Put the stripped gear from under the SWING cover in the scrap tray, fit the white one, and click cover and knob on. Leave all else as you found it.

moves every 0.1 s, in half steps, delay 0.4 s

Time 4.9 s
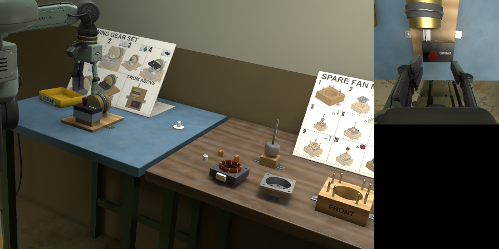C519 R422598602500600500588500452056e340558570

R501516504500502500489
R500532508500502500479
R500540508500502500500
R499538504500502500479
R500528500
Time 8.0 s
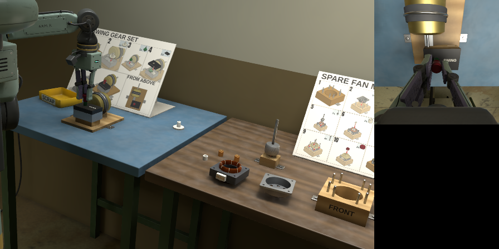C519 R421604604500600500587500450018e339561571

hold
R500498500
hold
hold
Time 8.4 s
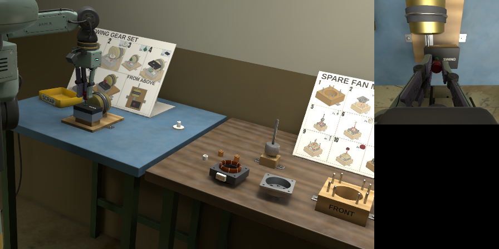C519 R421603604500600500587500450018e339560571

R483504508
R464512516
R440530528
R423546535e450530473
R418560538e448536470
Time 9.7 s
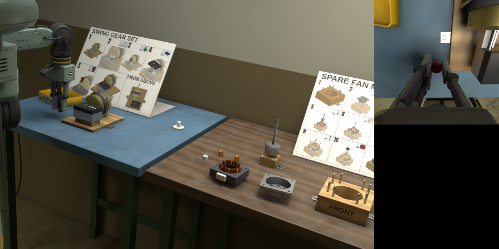C519 R397622615500600500587500450018e324573563

hold
R500502500500498500510
hold
R500502500500500500500
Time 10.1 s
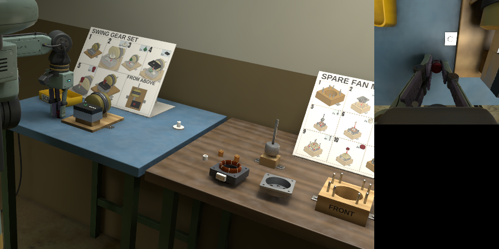C519 R396626616500600500587500450018e324576563

hold
R500486500
R500462500
R505442497
R514430494e513462504
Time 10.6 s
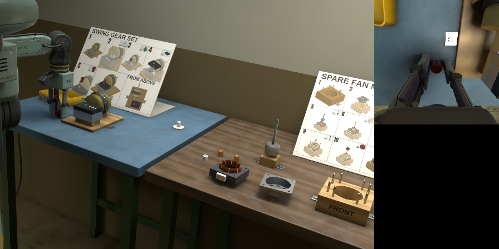C519 R396627616500600500587500451029e324576563

R531430486500500500514e522456509
R554436474e531458515
R573450465500500500540e543466525
R582470462500500500540e546472528
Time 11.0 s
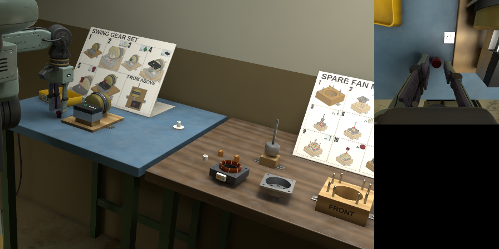C519 R397618615500600500587500451029e325571563

R580486463500500500540e546480528
R572498467500500500540e543486525
R554510474498500499540
R534516483498500499534
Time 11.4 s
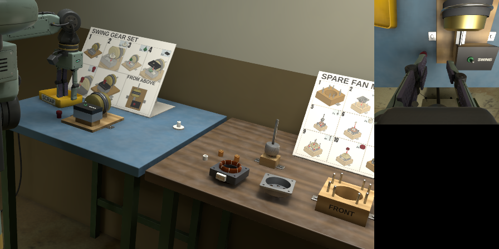C519 R409606610500600500587500451048e333563567

R517512492
R505506497
hold
R500500500
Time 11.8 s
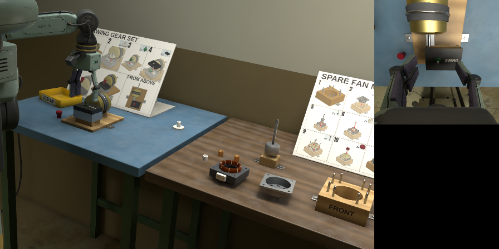C519 R423606603500600500587500451083e340562572

hold
R500506500500500500496
R500516500
R500526500500500500492
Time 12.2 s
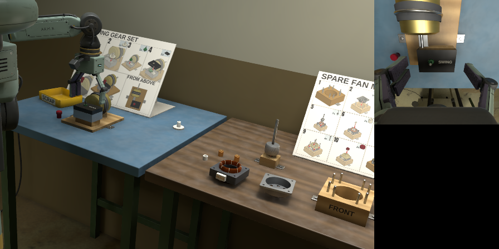C519 R424607603500600500587500451104e340562572

R500530500
R500526500
R500516500
R500508500
hold
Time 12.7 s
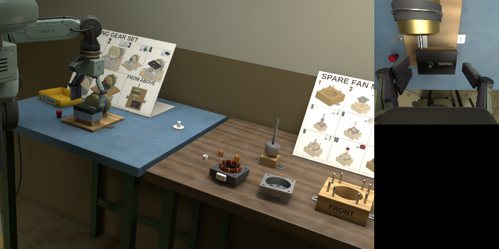C519 R424610603500600500587500451096e340564573

R500502500500500500497
R500500500500500500460
R500500500500500500460
R500500500500500500460
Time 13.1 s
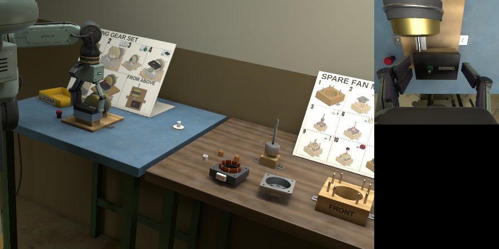C519 R424614603500600500587500451096e340566573

R500500500500500500460
R500500500500500500490
R500500500500500500490
R500500500500500500490
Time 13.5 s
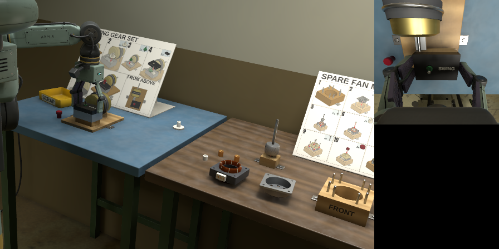C519 R424614603500600500587500451082e340566573

hold
hold
hold
hold
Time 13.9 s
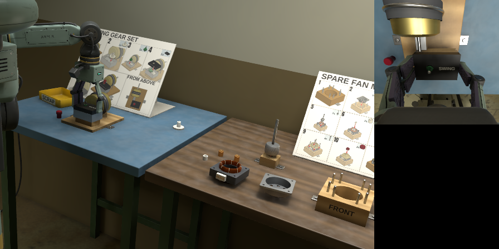C519 R424614603500600500587500451081e340566573

R500484500
R500466500e502478494
R500452500e504468493
R499452498
R492462485
R482476470
R469508449
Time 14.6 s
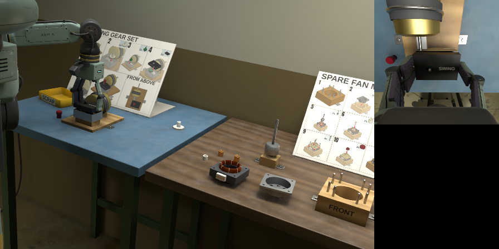C519 R424610603500600500587500451081e340562572

R464540437
R466568440e448532472
R471580450e457534477
R481580467e470536487
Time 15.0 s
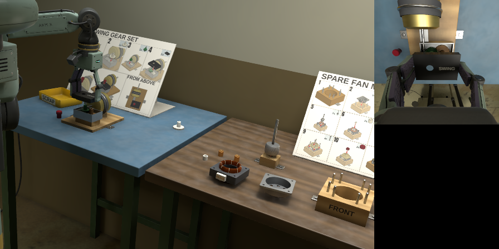C519 R421603598500600501587500451081e336561569

R491568483e483532495
R498552493
R501538498
R500520500
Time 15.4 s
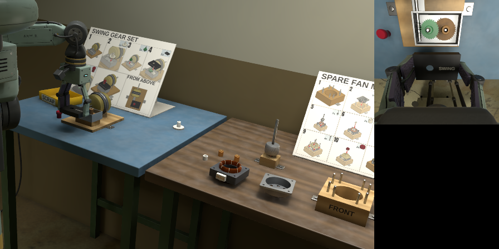C519 R415618587500600500587500451081e327568564

hold
hold
R500502500500500500511
hold
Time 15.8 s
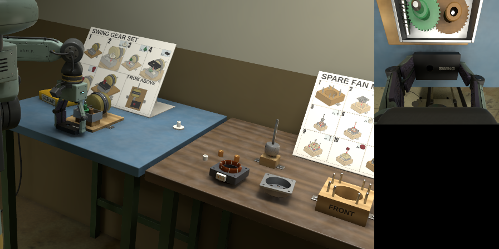C519 R414628585500600500587500451081e326572565

hold
hold
R500496500
R500484500
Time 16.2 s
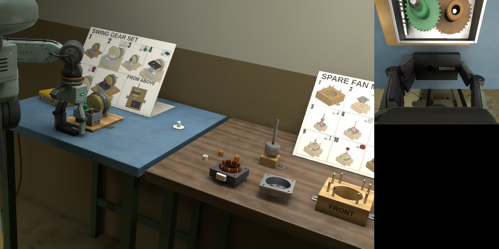C519 R414628585500600500587500451083e326572565

R499470502500502500500
R501458502500516500500
R503450505500530500500
R505446510500538500500
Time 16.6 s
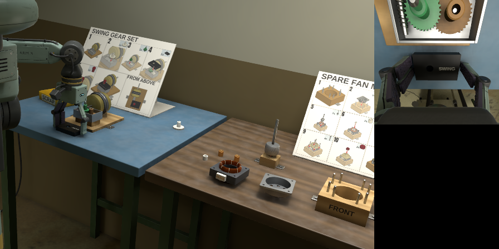C519 R414628585500600500587500451093e326571564

R506448516500538500484e513482506
R508452523500538500500
R512456529500538500466e522476511
R514462536500538500500e527478514
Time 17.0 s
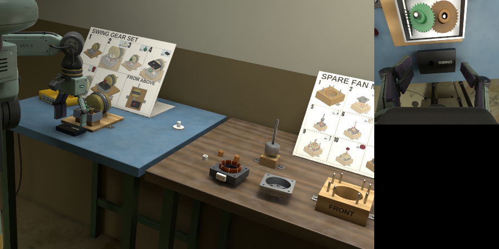C519 R414618586500600500579500439093e328569565

R515470542500538500460e527480514
R517478547500538500500e530474513
R519486547500538500473e528472510
R517494541502532501500
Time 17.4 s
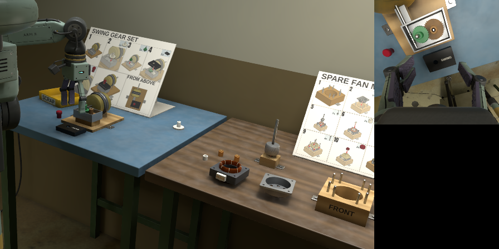C519 R416608591500600500559500419077e332565567

R512504531502524501500
R507504519502514501500
R502502507
hold
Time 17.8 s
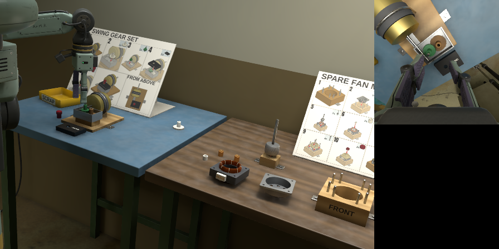C519 R420604601500600499535499406041e338561570

hold
hold
hold
R500514500500500500494
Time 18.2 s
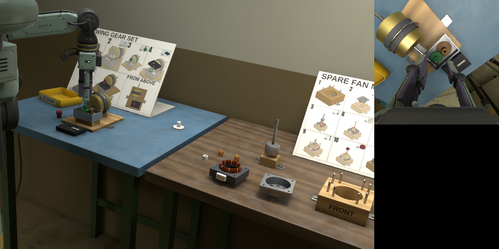C519 R421605604500600500526500404037e339562571

R500528500500500500488
R500538500
R499534502500500500492
R500526500
R500516500
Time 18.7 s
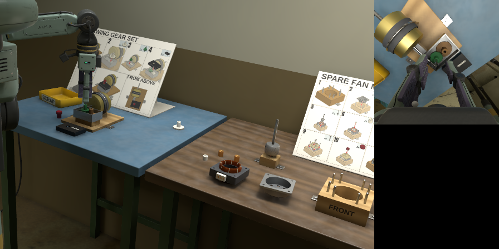C519 R421608604500600500526500404030e339563572

R500508500
hold
hold
R500498500501500498478
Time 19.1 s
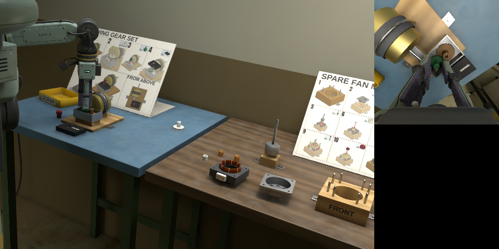C519 R421613604500600500526500404022e338566572

hold
R500500500
hold
hold
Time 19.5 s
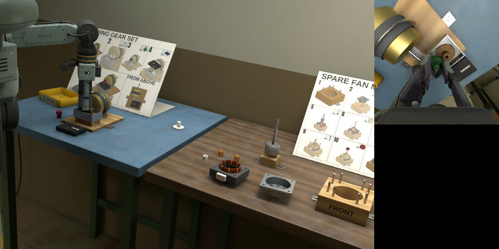C519 R421613604500600500526500404022e338567572

hold
hold
hold
hold
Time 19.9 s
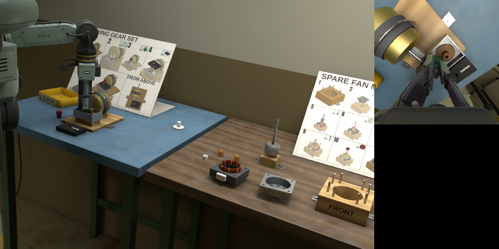C519 R421613604500600501526500404010e338567572

hold
R500472500e505480497
R499448498e506466493
R493448488
R483470472
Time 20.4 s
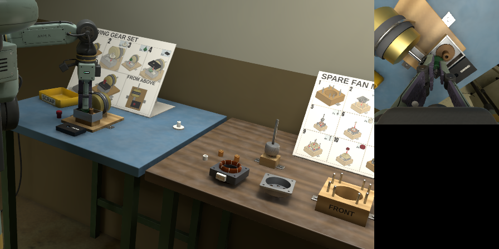C519 R421613604500600500526500404010e338567572

R472500452
R464524437e453514469
R464540437498500501500e455518470
R470544447e460520473
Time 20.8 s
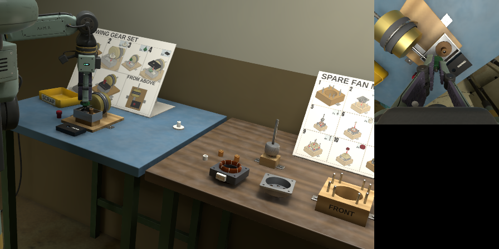C519 R420605602500600501526501404009e337562570

R479540465e472522483
R489532480e484516491
R496520493
R499510498
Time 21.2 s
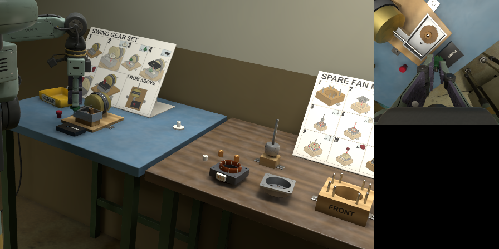C519 R413610590500600501526501404009e327565564

hold
hold
hold
R500504500
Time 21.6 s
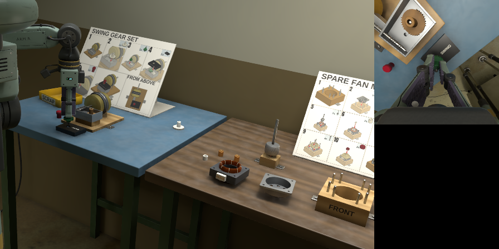C519 R411616587500600500526500404009e325567562

R500510500
R500516500
R500518500
R500516500
R500514500
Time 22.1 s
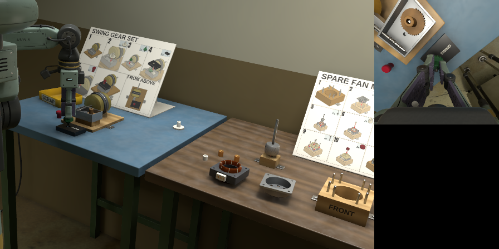C519 R411616587500600500526500404009e325568562

R499510502
R499508502
hold
R500502500
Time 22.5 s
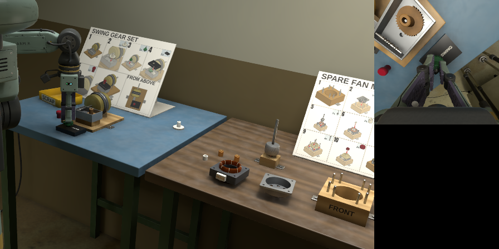C519 R411620587500600500526500404009e325570563

hold
hold
R500502500500500500511
hold
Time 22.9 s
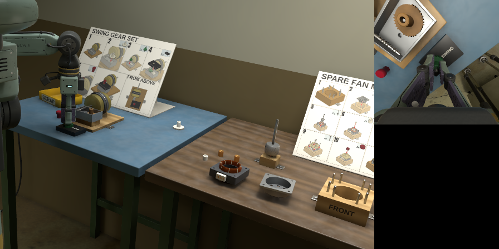C519 R411621587500600500526500404009e325571563

hold
hold
hold
hold
R500492500
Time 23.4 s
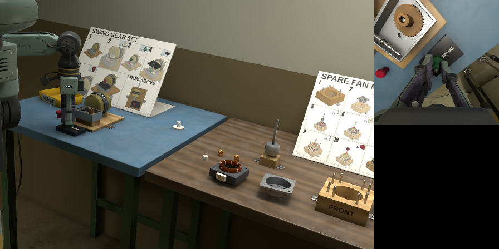C519 R411621587500600500526500404021e325571563

R500478500
R500466500500500500504
R500458500e504472495
R512456510500500500512
R531460528
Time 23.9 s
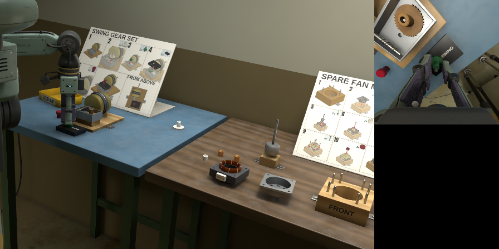C519 R411619587500600500526500404021e325570563

R551470546500500500510
R565480557
R561490554e567488543
R544502540e545490526
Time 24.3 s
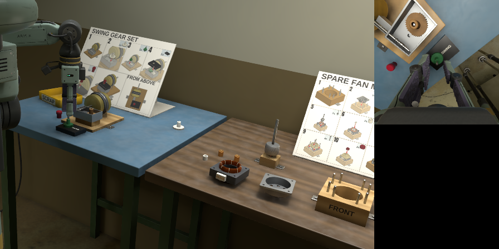C519 R414611589500600500527500404034e328565564

R524504524e525496514
R510504509
hold
hold
